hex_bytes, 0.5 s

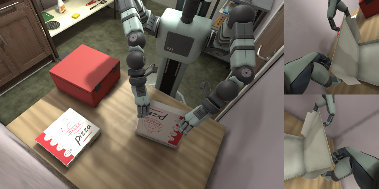R 48 593 357, -3 100 -8, 29 -6 -95, 39, tips 13 13 104, 18 66 105, 3 65 105, -10 66 102. L 225 596 290, -2 100 -6, 85 5 52, 40, tips 13 -13 104, 18 -65 105, 4 -66 105, -11 -66 102. Base. Camera 800, 7 81 59, 100 -8 0

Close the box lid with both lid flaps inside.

92B74283671778076881C8008008008008008008008008008008008009348B384B8F37748A1821800800800800800800800800800800800800800800800
